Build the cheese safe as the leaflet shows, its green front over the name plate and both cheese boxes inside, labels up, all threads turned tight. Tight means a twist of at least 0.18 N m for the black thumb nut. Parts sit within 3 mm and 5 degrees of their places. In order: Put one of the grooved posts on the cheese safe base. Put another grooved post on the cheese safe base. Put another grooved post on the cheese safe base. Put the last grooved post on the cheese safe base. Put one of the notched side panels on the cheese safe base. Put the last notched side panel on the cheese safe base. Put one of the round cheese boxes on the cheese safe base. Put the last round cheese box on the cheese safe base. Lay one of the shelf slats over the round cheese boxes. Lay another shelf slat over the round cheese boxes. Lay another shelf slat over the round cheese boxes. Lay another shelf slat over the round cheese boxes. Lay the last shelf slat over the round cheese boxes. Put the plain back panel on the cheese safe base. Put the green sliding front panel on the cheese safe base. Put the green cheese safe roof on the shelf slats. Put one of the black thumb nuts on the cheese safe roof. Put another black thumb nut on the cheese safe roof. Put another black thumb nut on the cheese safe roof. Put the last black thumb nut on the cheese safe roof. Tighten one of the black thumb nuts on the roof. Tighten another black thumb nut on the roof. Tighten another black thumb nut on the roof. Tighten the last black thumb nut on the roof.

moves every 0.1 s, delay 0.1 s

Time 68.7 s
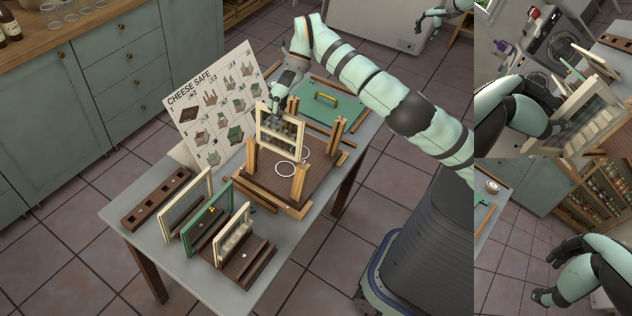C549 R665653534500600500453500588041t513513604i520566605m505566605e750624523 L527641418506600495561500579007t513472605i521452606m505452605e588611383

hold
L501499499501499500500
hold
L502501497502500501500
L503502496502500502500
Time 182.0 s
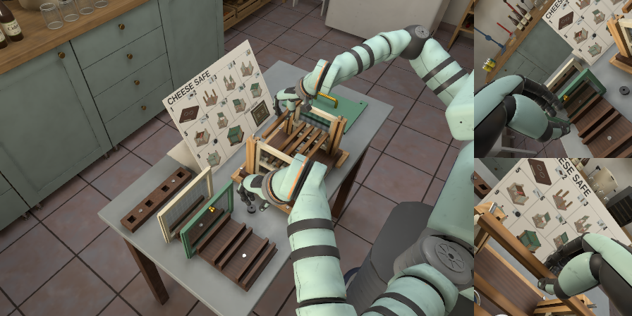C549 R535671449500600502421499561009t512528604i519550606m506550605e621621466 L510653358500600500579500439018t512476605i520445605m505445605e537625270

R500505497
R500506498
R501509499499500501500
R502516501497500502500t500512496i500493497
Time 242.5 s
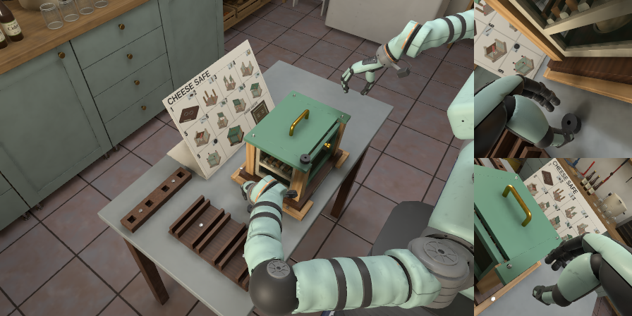C549 R589654460498600498406499533034t513516604i520563606m506563605e681613473 L510711397500600500546500411037t512485605i520435606m505436606e516641306

R530497537502492499500
R522498527501494499500 L500499499
R512498514
R504498504501499499500
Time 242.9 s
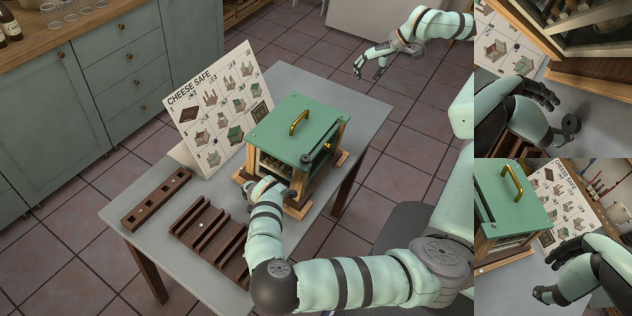C549 R601653475499600499403499522034t513516604i520563606m506563605e696623471 L510711397500600500546500411037t512485605i520435606m505436606e516641306

R500498499
hold
hold
hold
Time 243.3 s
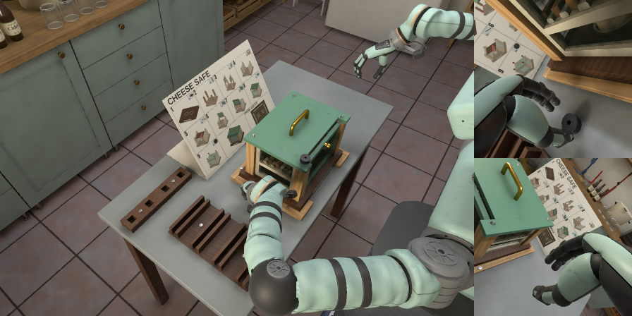C549 R601653475500600500402500522034t513516604i520563606m506563605e696623471 L510712397500600500546500411037t512485605i520435606m505436606e516641306

hold
R500498498
hold
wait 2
L501506498
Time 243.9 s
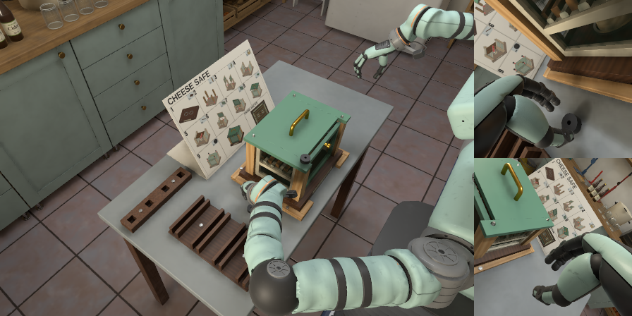C549 R601653475500600500402500522034t513516604i520563606m506563605e696623471 L510712397500600500546500411037t512485605i520435606m505436606e516641306

L501513498
L500514498
L500510499
L501505499
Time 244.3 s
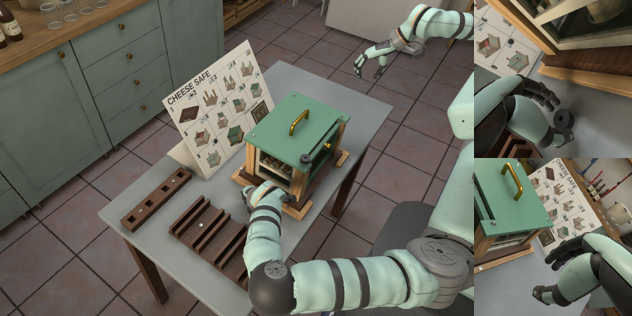C549 R601653475500600500402500522034t513516604i520563606m506563605e696623471 L510717396500600500546500411037t512485605i520435606m505436606e516644307

hold
hold
hold
L500499499500499501500t500493500i500506500m500507500
L499500499i500512500m500512500
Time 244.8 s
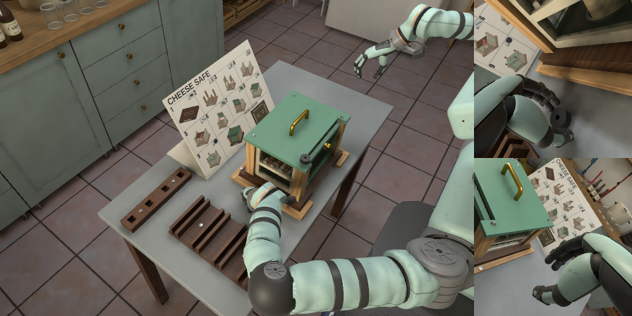C549 R601653475500600500402500522034t513516604i520563606m506563605e696623471 L511718396500600500546500411037t512485605i520435606m505436606e516645307

L500500499m500506500
L501500499t500495500m500506500
Lt501497499i500502499m500502499
L500498499t501491498i500504498m500505498
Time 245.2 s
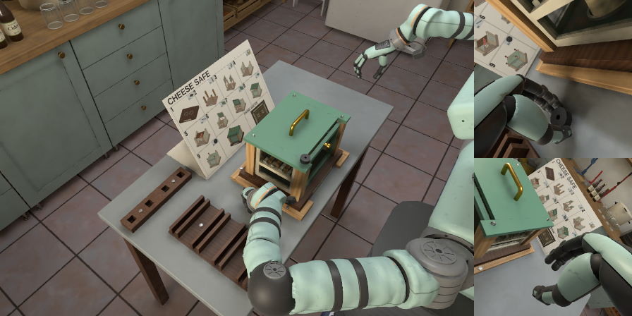C549 R601653475500600500402500522034t513516604i520563606m506563605e696623471 L510718396499600500547500412023t512480605i520445606m505444606e516645307

L500491499t502487496i499506498m500506497
L501481500t502485496i499507498
L501470500500499500500i499508498m499506498
L501463502500498500500
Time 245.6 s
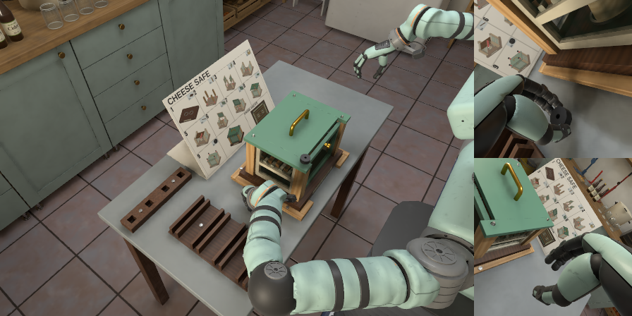C549 R600653475500600500402500522034t513516604i520563606m506563605e696623471 L510715396499600500547500412020t513478604i520445605m506446605e516643307

L502459506500495500500
L501458510500492500500
L501455515500489500500e503477516
L502451518500486500500e504474522
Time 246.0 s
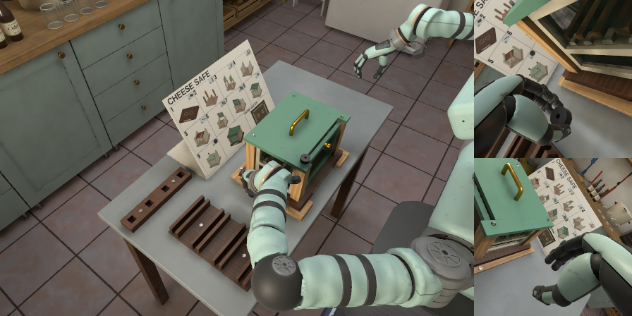C549 R601653475500600500402500522034t513516604i520563606m506563605e696623471 L510698399499600500553500415019t513478604i521445605m505447605e517634307

L502449519500485500500e507472523
L502451519500486500500
L502458518500486500500
L501464517500486500500
